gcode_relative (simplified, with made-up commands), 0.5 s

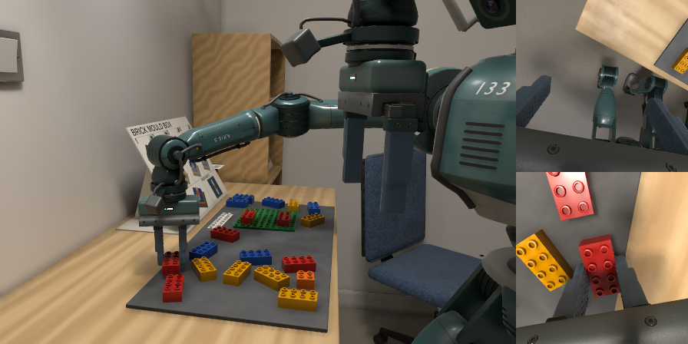R 603 -142 38, -1 0 -100, 100 6 -1, 30. L 350 226 271, 0 0 -100, 0 -100 0, 110. Base. Camera 499 632 368, -8 -98 -20, -100 8 2

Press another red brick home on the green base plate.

T1 G91 G1 X-34.8 Y-67.7 Z32.7 A0.0 B0.1 C-3.2 S0.0
